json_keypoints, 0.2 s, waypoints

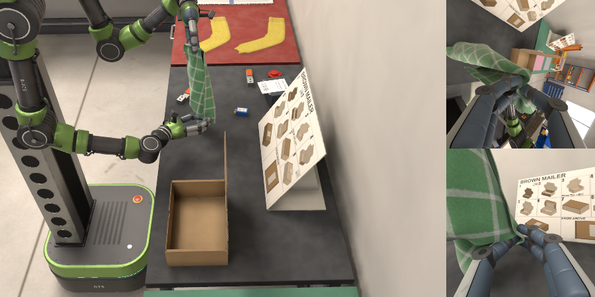R 518 -46 129, 94 34 0, 34 -94 0, 0, tips 0 -7 145, 12 2 147, -12 1 146. L 486 35 368, 13 -75 -64, 12 -63 76, 0, tips 0 5 145, 12 -6 147, -12 -2 147. Base. Camera 583 -1199 1151, -1 70 -71, 100 0 -1
{"right": {"points": [404.9, -86.6, 129.1, 514.5, -36.8, 128.7, 521.3, -55.6, 128.7], "thumb": [0.0, -6.8, 145.2], "index": [11.5, 2.3, 146.9], "middle": [-11.5, 1.1, 146.4]}, "left": {"points": [470.6, 125.8, 444.9, 487.5, 29.1, 375.2, 485.1, 41.8, 359.9], "thumb": [0.0, 4.9, 144.9], "index": [11.5, -5.7, 146.8], "middle": [-11.5, -2.3, 147.0]}, "base": [0.0, 0.0, 0.000]}

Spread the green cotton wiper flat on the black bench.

{"right": {"points": [404.8, -86.6, 128.9, 514.4, -36.7, 128.4, 521.2, -55.6, 128.4], "thumb": [0.0, 18.5, 129.7], "index": [11.5, -18.8, 135.1], "middle": [-11.5, -18.5, 135.1]}, "left": {"points": [470.6, 125.6, 445.0, 487.5, 29.0, 375.2, 485.2, 41.6, 359.9], "thumb": [0.0, -19.9, 130.0], "index": [11.5, 15.1, 136.2], "middle": [-11.5, 18.1, 135.4]}, "base": [0.0, -0.1, 0.000]}
